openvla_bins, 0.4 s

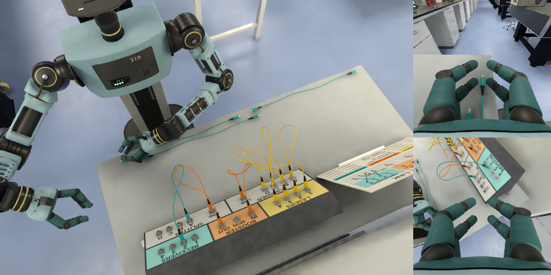R -337 202 771, 73 36 59, -14 91 -39, 19, tips 19 -18 131, 19 18 131, -19 18 131, -19 -17 131. L -311 65 1091, -86 47 18, -38 -84 37, 14, tips 19 15 131, 19 -15 131, -19 -15 131, -19 15 131. Base. Camera 1075, -3 -39 -92

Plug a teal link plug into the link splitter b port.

128 128 128 128 128 128 44 128 128 128 128 128 128 128 128 128 128 128 128 128 129 131 128 128 129 31 128 128 128 128 128 128 128 128 128 128 128 128 128 128 128
